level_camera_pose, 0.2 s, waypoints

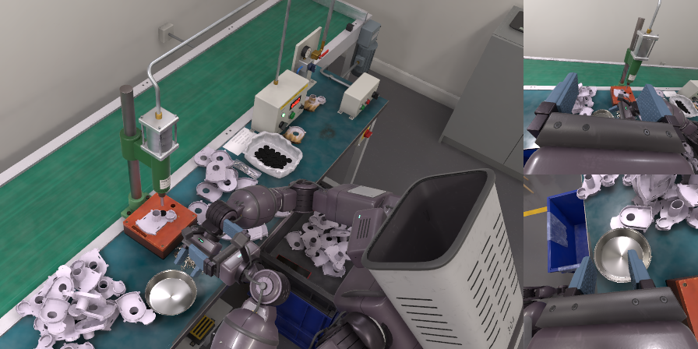R -63 1281 799, -48 62 -62, -80 -3 60, 51. L -1 955 666, -74 7 67, 68 4 74, 94. Camera 1427, 8 73 67, 99 -11 0
R484820450452562438420497560051 L500739417426507567568504574094

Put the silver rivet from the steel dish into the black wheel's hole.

R478830446457566439418499557051
